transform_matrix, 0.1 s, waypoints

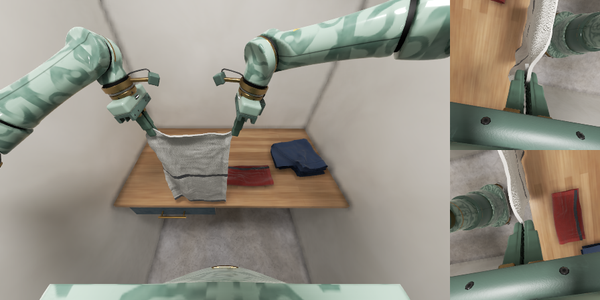R 460 -33 1327, 0 25 -97, 100 0 0, 2. L 459 223 1328, 0 -23 -97, -100 1 0, 5. Base. Head 0 46. Camera 97 0 1617, 70 0 -72, 0 -100 0
right matrix: -0.004 1.000 -0.002 0.460 0.968 0.004 0.253 -0.033 0.253 -0.001 -0.968 1.327; gripper: 0.002
left matrix: -0.005 -1.000 -0.002 0.459 -0.973 0.006 -0.229 0.223 0.229 0.001 -0.973 1.328; gripper: 0.005
base: 0.000 0.000 0.000
head: 0.000 0.799

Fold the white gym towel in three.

right matrix: -0.003 1.000 0.001 0.400 0.964 0.003 0.265 0.017 0.265 0.001 -0.964 1.297; gripper: 0.000
left matrix: -0.003 -1.000 -0.016 0.400 -0.976 0.006 -0.217 0.273 0.217 0.015 -0.976 1.298; gripper: 0.003
head: 0.007 0.800
